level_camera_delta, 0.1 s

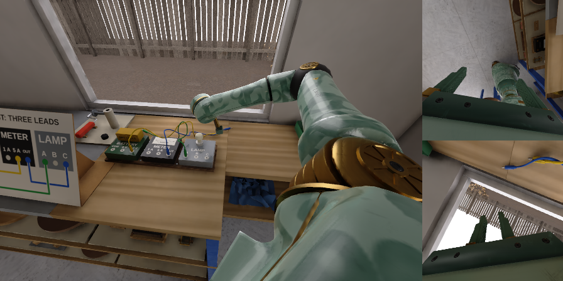R 55 351 630, 36 42 83, -80 59 5, 26. L -505 188 -82, 5 100 -4, 62 0 79, 110. Base. Head -52 41. Camera 520, 0 65 76, 100 0 0

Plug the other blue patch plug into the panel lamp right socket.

R509508508499515510500 L500500500 B500500500
